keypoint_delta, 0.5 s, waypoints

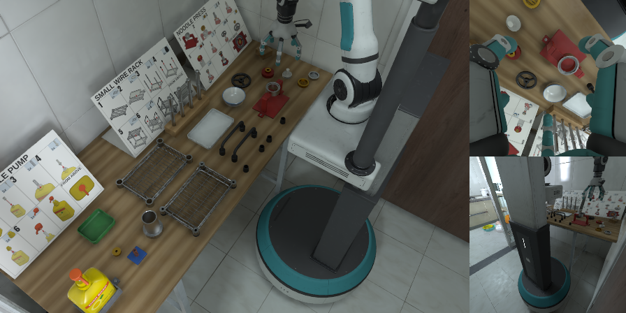R 195 1084 1297, 0 100 -1, -74 -1 -67, 134, tips 0 -75 147, 71 -23 147, 44 61 147, -44 61 147, -71 -23 147. Base. Camera 2093, 1 82 58, 100 -1 0

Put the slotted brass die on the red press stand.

R590595538495498451509501553t500513500i480506500m487483500r513483500l520506500 B500500500
